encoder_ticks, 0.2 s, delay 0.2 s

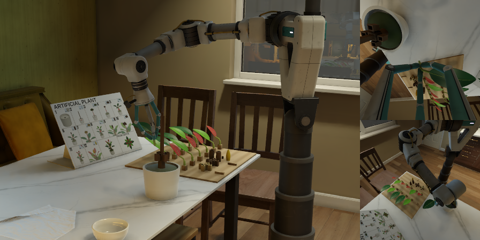R joints 86 42 -106 80 -86 87 -61, 505 -233 187, -24 -10 -96, 17 -98 7, 4, tips 0 -7 199, 8 5 200, -7 5 199. Torso joints 466. Base. Camera 656 1736 698, -13 -97 -22, -99 13 1
3032,2523,847,2956,1070,3034,1350,4,0,-7,199,8,5,200,-7,5,199,466,0,0,2048

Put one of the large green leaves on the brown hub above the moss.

3054,2410,875,2921,1126,3056,1539,0,0,0,196,-4,-3,195,1,0,195,468,0,0,2048
